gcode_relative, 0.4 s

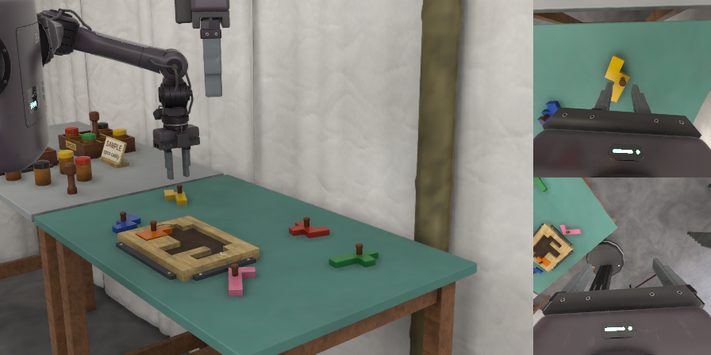R 431 -274 431, 0 0 -100, 0 -100 0, 110. L 344 591 68, 0 0 -100, 90 44 0, 34. Base. Camera 419 -1254 573, 8 96 -27, 100 -9 -2

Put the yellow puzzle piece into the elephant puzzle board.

T2 G91 G1 X-0.3 Y-0.2 Z-2.4
